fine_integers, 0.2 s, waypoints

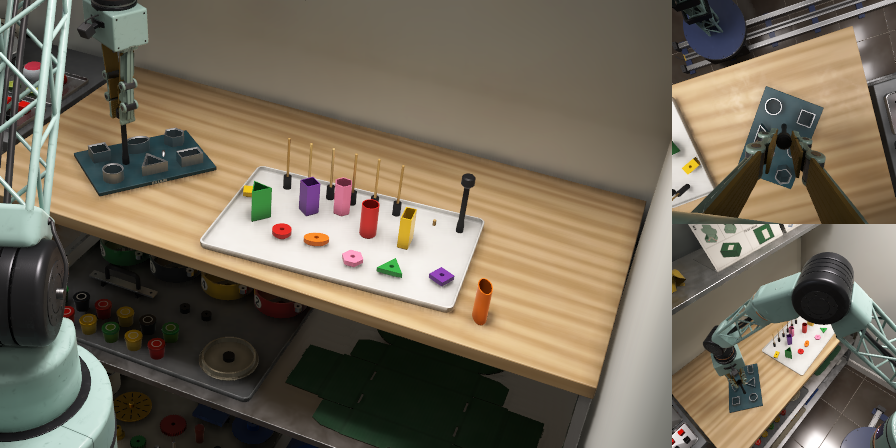R 789 342 998, 0 0 -100, 41 91 -1, 26. Base. Camera -692 -731 1987, 76 29 -57, 40 -91 7
78926,34248,99804,-6640,-30682,78,2596,0,0,0

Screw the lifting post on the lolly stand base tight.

78926,34248,99904,-11879,-29094,-49,10,-6,8,-1
